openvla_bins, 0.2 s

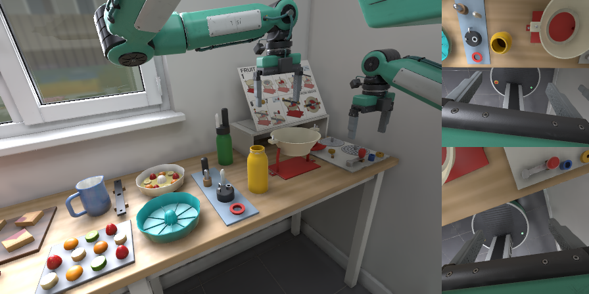R 473 -49 678, 9 92 39, 96 -18 21, 110. L 166 -138 612, 9 92 39, 96 -18 21, 110. Base. Camera 440, -8 -92 -39

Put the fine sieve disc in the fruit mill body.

128 128 128 128 128 128 255 128 128 128 128 128 128 255 129 149 129
